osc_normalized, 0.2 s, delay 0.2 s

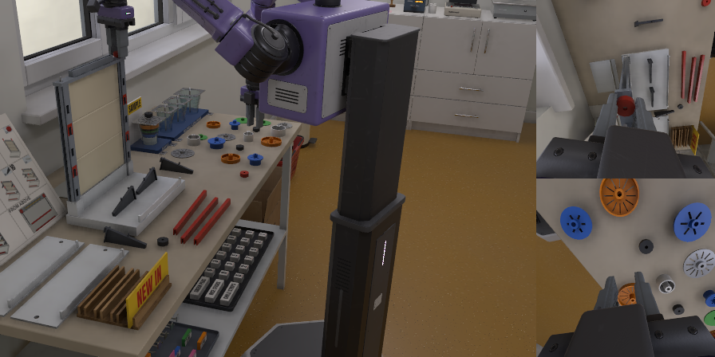R 444 -260 862, 1 0 -100, 100 0 1, 27. L 587 185 1154, 0 0 -100, -100 -1 0, 25. Base. Camera -675 1284 1521, 52 -75 -41, -82 -58 3

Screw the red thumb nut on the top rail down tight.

[0.000, 0.000, 0.000, 0.000, 0.000, 0.000, 0.43, 0.002, -0.004, 0.000, 0.000, 0.001, -0.035, 0.99, 0.000, 0.000, 0.000]
